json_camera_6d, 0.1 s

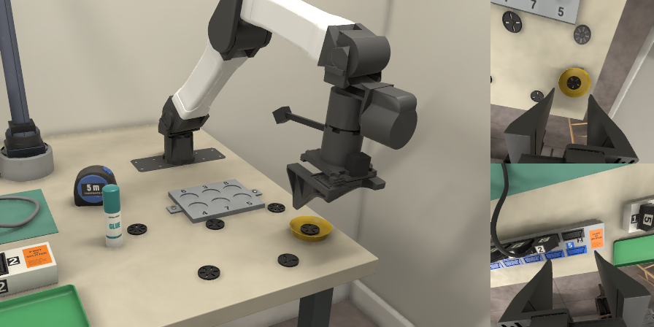R -501 92 539, -2 93 37, 88 -16 45, 75. L 108 56 829, -9 90 42, 87 -14 48, 60. Camera 1230, 4 -92 -38
{"right": {"position": [-0.501, 0.092, 0.539], "rotation": [-0.479, -0.336, 0.811, 0.877, -0.158, 0.453], "gripper": 0.075}, "left": {"position": [0.108, 0.056, 0.829], "rotation": [-0.488, -0.409, 0.771, 0.868, -0.136, 0.477], "gripper": 0.060}}

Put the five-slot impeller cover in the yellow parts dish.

{"right": {"position": [-0.501, 0.092, 0.539], "rotation": [-0.479, -0.336, 0.811, 0.877, -0.158, 0.453], "gripper": 0.075}, "left": {"position": [0.109, 0.033, 0.819], "rotation": [-0.489, -0.401, 0.774, 0.868, -0.138, 0.477], "gripper": 0.060}}
